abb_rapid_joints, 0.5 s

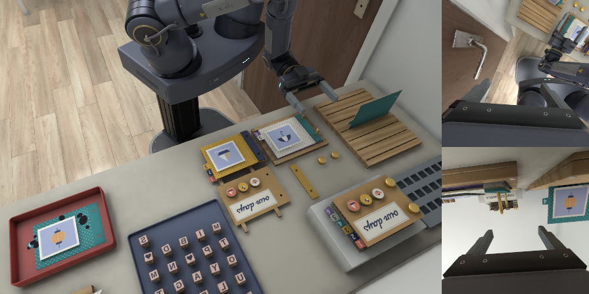R joints -43 82 5 104 -116 104 -15, 474 21 103, 93 -36 0, 36 93 1, 98. L joints 3 -17 10 109 -17 90 7, 273 270 355, 0 0 -100, 0 -100 0, 110. Torso joints 501. Base. Camera 677 -570 668, -41 42 -81, 71 70 1
T_ROB_R: MoveAbsJ [-42.9,81.9,4.9,103.7,-115.6,103.8,-15.0], vmax, fine, tool0;
T_ROB_R: g_MoveTo 97.8;
T_ROB_L: MoveAbsJ [3.3,-16.8,10.5,108.8,-16.9,90.2,7.0], vmax, fine, tool0;
T_ROB_L: g_MoveTo 110.0;
Set_torso [501.5];
Set_base [0.0,0.0,0.0];

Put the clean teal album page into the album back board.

T_ROB_R: MoveAbsJ [-51.4,92.7,2.5,73.4,-111.0,94.5,-32.8], vmax, fine, tool0;
T_ROB_L: MoveAbsJ [3.2,-16.8,10.5,108.8,-16.9,90.2,7.1], vmax, fine, tool0;
Set_base [-0.2,0.0,0.0];
